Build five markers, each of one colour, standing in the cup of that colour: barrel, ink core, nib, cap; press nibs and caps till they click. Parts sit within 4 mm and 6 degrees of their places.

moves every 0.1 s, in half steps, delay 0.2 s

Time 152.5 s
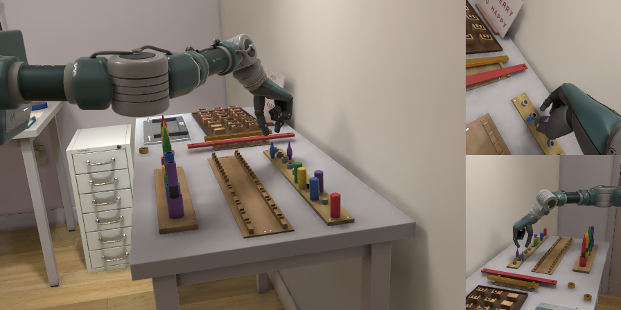C518 R516577533499600500581501559009t515530624i516564625m506543574r490540566l479539560e456530446

R498534501498500501500
R496540501
R496536501
R498526501
R498514501
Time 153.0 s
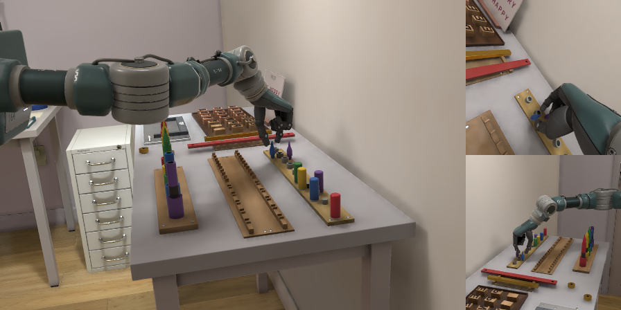C518 R516585533499600499581501559009t515530624i516564625m506543574r490540566l479539560e456534446

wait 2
Rt500502500i500499500
Rt500505500i500497500
hold
Rt500504500i500496500
Rt500504500i500496500
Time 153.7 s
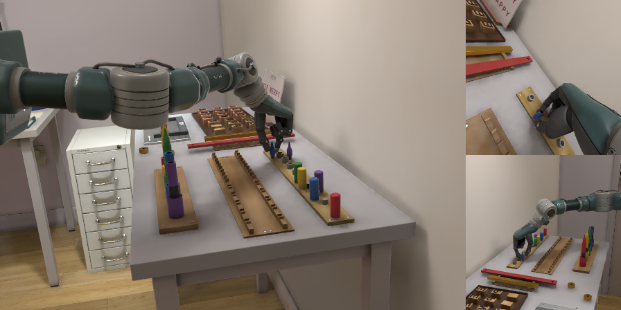C518 R516587533499600499581501559005t515533624i516563625m506543574r490540566l479539560e456536446

Rt500504500i500496500
Rt500504500i500496500
Rt500503499i500497499
Rt501507497i501493497m500500498r500501498l500501498
Rt501509496i502491496m500500497r500500497l501500497
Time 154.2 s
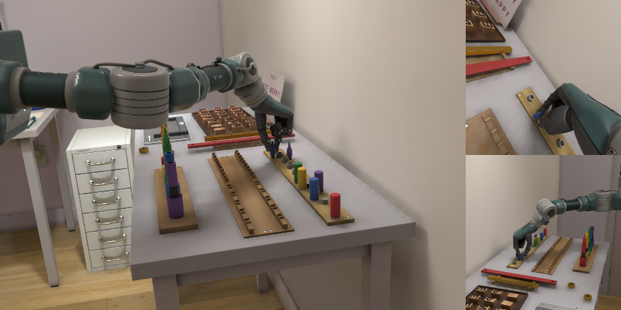C518 R516587533499600499581501559000t515537625i516559626m506543574r490540566l479539560e456536446

R497498503m500500497r500500497l501500497
R497484503t501510497m500500497r500500497l501500497e501486502
R495468497i501492498m500500497r500500497
R483452478m500500497r500500497l500500498
R470444457t501509497m500500497r500500497l500500498
